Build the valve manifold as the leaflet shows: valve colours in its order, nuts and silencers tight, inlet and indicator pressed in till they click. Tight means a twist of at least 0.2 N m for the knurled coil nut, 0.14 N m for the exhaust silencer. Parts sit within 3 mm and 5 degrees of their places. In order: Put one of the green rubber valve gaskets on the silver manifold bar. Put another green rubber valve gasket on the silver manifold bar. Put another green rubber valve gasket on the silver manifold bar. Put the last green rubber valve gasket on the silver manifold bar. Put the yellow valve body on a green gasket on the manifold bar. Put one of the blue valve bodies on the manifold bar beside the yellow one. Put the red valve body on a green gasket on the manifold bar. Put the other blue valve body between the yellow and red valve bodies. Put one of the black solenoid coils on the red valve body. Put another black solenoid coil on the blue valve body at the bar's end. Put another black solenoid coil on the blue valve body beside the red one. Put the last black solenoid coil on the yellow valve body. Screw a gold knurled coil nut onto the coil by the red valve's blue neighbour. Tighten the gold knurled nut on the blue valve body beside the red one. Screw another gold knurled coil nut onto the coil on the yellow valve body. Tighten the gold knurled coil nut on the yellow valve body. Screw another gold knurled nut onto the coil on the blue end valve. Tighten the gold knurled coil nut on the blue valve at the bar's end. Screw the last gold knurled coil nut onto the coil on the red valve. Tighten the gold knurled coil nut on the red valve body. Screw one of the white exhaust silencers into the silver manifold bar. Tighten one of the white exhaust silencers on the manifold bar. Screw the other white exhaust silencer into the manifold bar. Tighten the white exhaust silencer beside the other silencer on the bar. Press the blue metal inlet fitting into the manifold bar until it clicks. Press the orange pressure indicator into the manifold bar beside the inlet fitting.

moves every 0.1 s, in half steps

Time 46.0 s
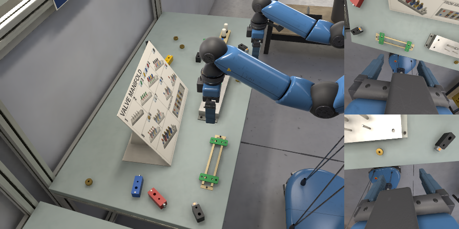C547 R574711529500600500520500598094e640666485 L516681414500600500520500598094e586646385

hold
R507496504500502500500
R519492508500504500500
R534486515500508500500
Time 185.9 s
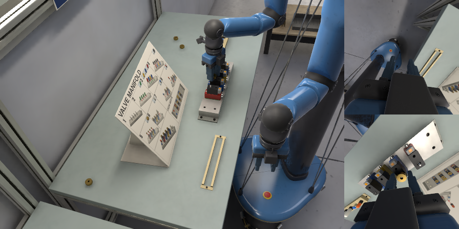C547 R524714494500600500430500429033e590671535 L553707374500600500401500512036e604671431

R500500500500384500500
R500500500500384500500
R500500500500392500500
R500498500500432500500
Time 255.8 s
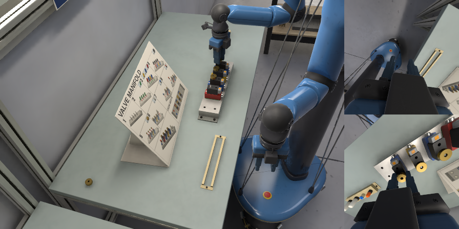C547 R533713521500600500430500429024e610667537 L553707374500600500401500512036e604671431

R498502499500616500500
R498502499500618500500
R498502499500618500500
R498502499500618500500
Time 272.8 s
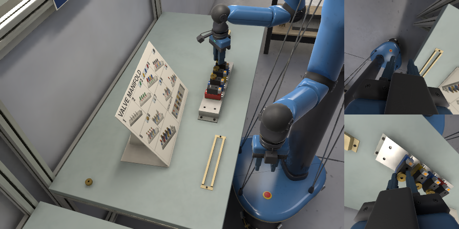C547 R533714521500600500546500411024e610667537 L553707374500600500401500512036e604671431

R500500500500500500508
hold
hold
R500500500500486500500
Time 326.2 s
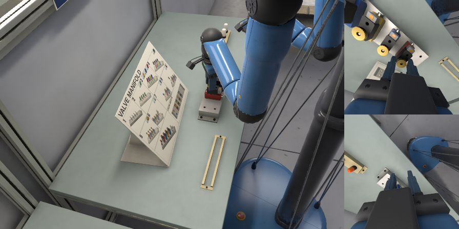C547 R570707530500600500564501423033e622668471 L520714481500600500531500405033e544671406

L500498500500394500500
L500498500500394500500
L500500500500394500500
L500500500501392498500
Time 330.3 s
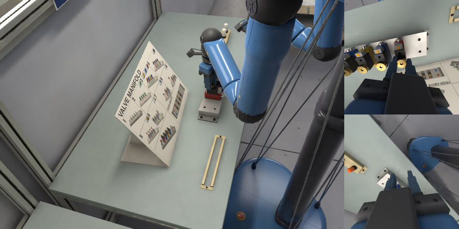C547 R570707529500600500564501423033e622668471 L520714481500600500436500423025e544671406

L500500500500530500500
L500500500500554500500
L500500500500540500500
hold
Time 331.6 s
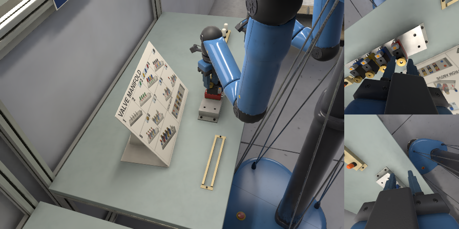C547 R570707532500600500573501432039e620669473 L520712480500600500419500441033e544671406

R479510563498418499500 L477472462500462500500
R474510572500406500500 L462478437500438500500
R474510575502400501500 L447484417500418500500
R476510576503398500500 L442488405500408500500
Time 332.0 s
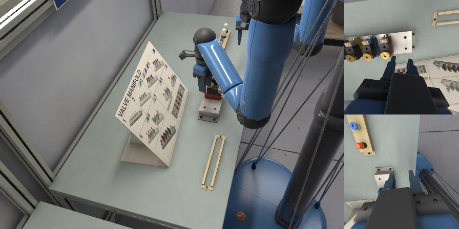C547 R564710547500600499600500493039e609671484 L512707467500600501452501412033e546671399

R476508576501398498500 L441492402499402502500
R476508576500398500500 L441496402497402500500
R476510576500398500500 L438498402498402499500
R476512576500398500500 L438500402499402502500
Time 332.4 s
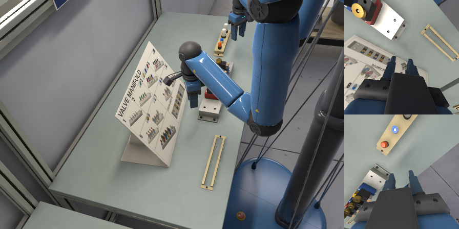C547 R560711562500600499582500557039e600671498 L500705448500600501515501401033e553671392

R474512578502398501500 L438500402499400502500
R476510576502398501500 L442502405497404500500
R476510576502398501500 L445502410497412500500
R474512575501398498500 L453504425499426502500
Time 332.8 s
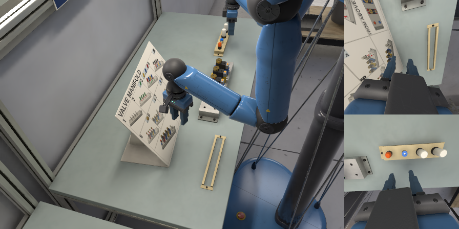C547 R553715581500600499509501600039e593667513 L486705425500600501582500443033e556671395

R475512573501402498500 L462506442499442502500
R480512564502414501500 L475506461497460500500
R485510553502430501500 L484504476497476500500
R489508535502452501500 L493502489499490502500
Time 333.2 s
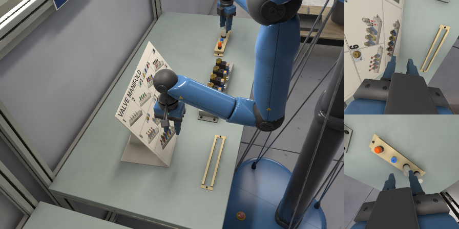C547 R549718595501600500446501584039e587661525 L480707416500600500596500473033e555671397

R493506520502472501500
R496502507500486500500
hold
L498500499
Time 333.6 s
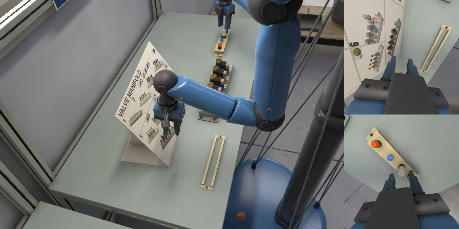C547 R548718598500600500435501576039e585659528 L480707415500600500596501474033e555671397

R500500500
L500500500
hold
hold
R503500500
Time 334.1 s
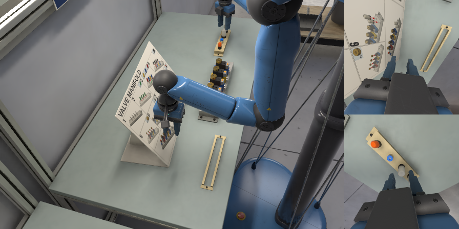C547 R548718598500600500435500576039e585659528 L480707415500600500596501473033e555671397

hold
hold
hold
R500510500
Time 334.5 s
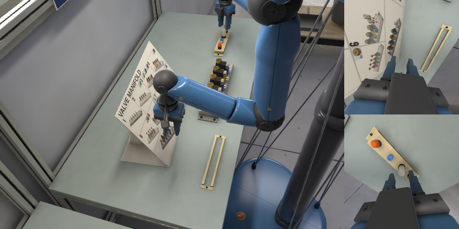C547 R548719598500600500435500576039e586660528 L480707415500600500596501473033e555671397

R498524499
R498534499
R500536500
R500528500502500501500
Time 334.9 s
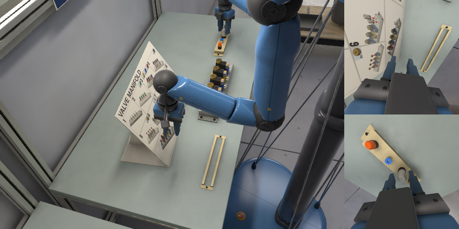C547 R548725598500600499435501576039e585659528 L480707415500600500596501473033e555671397

R500518500502500501461
R500508500
hold
hold
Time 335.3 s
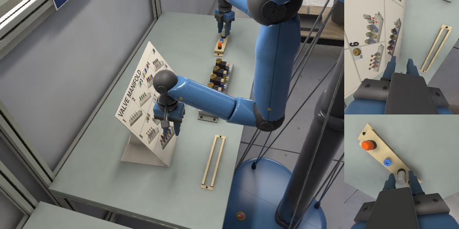C547 R548728598500600500435500576031e585659528 L480707415500600500596501473033e555671397

hold
hold
R500498500
R500482500
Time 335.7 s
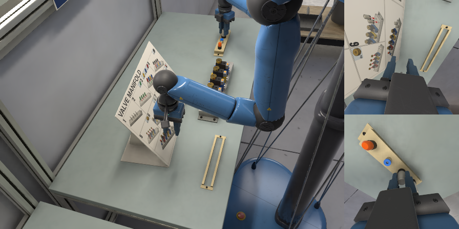C547 R548727598500600500435500576020e585659528 L480707415500600500596501473033e555671397

R498464496500498500500
R497450479500486500500
R492446457500468500500
R485456428500446500500
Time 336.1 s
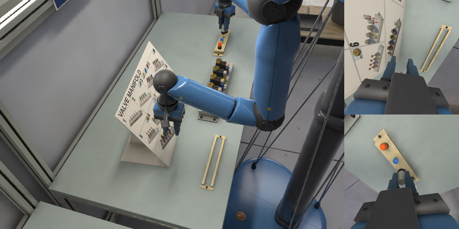C547 R547718593500600501427499568020e587662523 L480707415500600500596500473033e555671397

R481468404498430499500
R479480391498420499500
R478490388498416499500
R478498388498416499500
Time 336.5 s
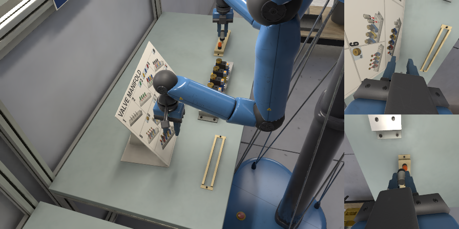C547 R542713568500600501400500509020e591668508 L480707415500600500596500473033e555671397

R477502387497416500500
R477508390497418500500
R479514397499422502500
R484520413499434502500
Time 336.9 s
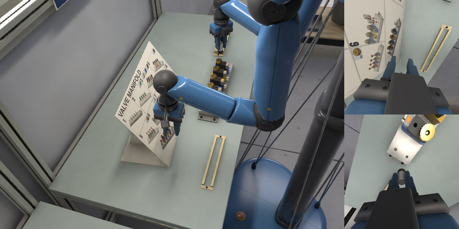C547 R537715545500600501413500451020e597670496 L480707415500600500596501473033e555671397

R487526434498450499500
R492526460500470500500
R497524482499486502500
R499514494499494502500
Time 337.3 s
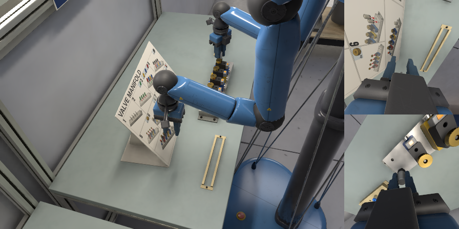C547 R536720537500600500424500435020e601671492 L480707415500600500596501473033e555671397

R500504497
hold
hold
R500506500
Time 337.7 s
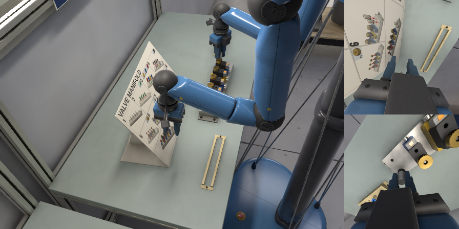C547 R536720537500600500424500434020e601671492 L480707415500600500596501473033e555671397

R500514500
R499516502
R500514500500508500500
R500506500500550500500
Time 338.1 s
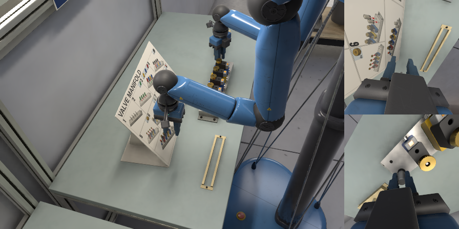C547 R535723537500600500420500440020e601671492 L480707415500600500596501473033e555671397

R500502500500594500500
R500502500500612500500
R500502500500616500500
R500502500500618500500
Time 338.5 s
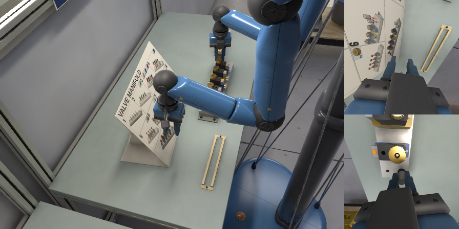C547 R536723537500600500402500519020e601671492 L480707415499600500596501473033e555671397

R500502500500618500500
R500502500500618500500
R500502500500618500500
R500502500500618500500
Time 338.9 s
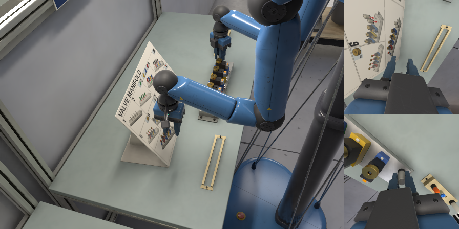C547 R536723537500600500453500588020e601671492 L480707415499600500596501473033e555671397

R500502500500618500500
R500502500500618500500
R500502500500618500500
R500502500500618500500
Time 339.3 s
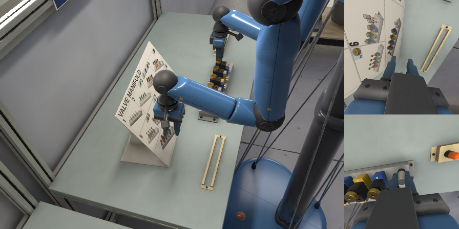C547 R536723537500600500539500592020e601671492 L480707415499600500596501473033e555671397

R500502500500616500500
R500502500500618500500
R500502500500618500500
R500502500500618500500
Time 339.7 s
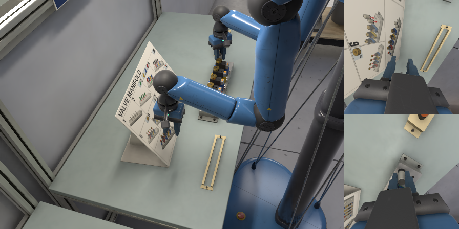C547 R536723537500600500596500528020e601671492 L480707415499600500596501473033e555671397

R500502500500618500500
R500502500500618500500
R500502500500618500500
R500502500500618500500
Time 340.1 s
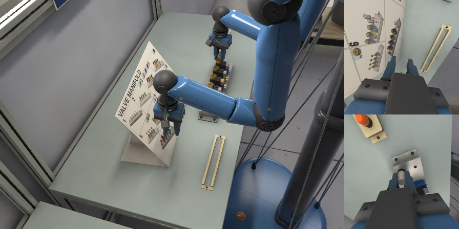C547 R535723537500600500582500443020e601671492 L480707415500600500596501473033e555671397

R500502500500618500500
R500502500500618500500
R500502500500616500500
R500502500500618500500
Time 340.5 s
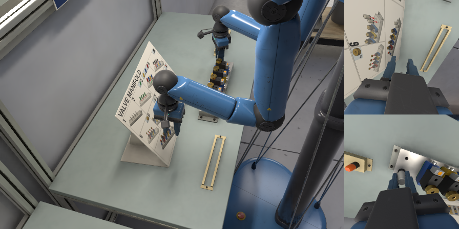C547 R535723537500600500509500400020e601671492 L480707415499600500596501473033e555671397

R500502500500610500500
R500502500500568500500
R500502500500526500500
hold
